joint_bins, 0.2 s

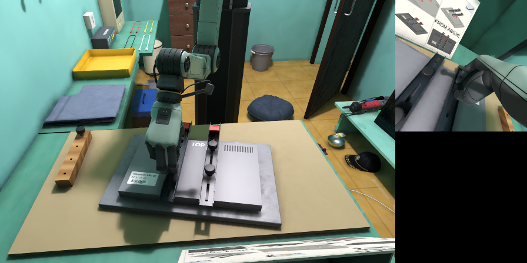R joints 5 16 100 2 -80 -3, 675 -23 107, 0 0 -100, 100 -2 0, 18, tips 19 37 148, 31 74 149, 8 73 149, -13 49 70. Torso joints 684. Base. Camera 1128 142 595, -76 -16 -62, -20 98 -1

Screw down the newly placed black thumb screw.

114 128 128 87 122 191 6 128 127 128 128 128 128 128 128 128 128 128 127 128 128 128 128
